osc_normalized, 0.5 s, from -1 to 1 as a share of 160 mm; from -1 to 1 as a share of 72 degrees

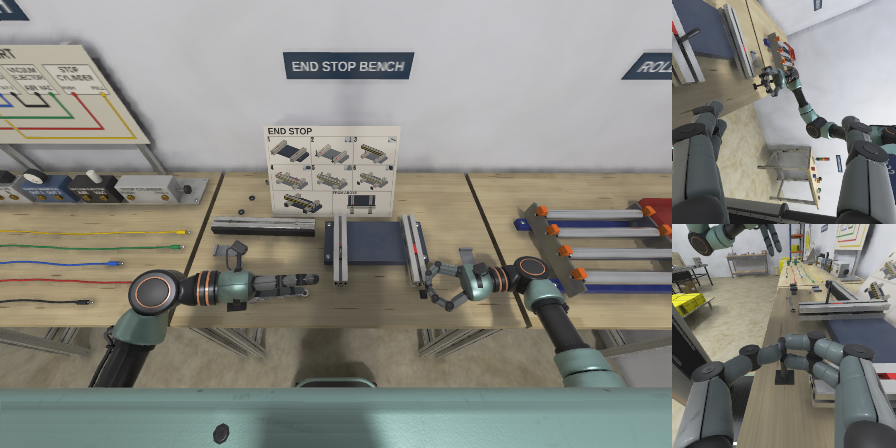R 367 -225 961, -3 97 -22, 100 3 0, 2, tips 0 -11 129, 12 8 130, -12 8 130. L 317 63 1111, 16 -96 -24, -30 -28 91, 126, tips 0 75 145, 12 -74 147, -12 -74 147. Base. Head 0 54. Camera 125 -1 1572, 58 0 -81, 0 -100 0

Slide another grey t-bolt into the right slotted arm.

[0.118, -0.005, -0.009, -0.014, 0.001, 0.007, 1.00, 0.000, 0.000, 0.000, 0.000, 0.000, 0.000, 0.000, 0.000, 0.000, 0.002, 0.001, -0.001, 0.000, 0.000, 0.000, -1.00, 0.000, 0.000, 0.000, 0.000, 0.000, 0.000, 0.000, 0.000, 0.000, 0.000, 0.000, 0.000, 0.000, 0.000]
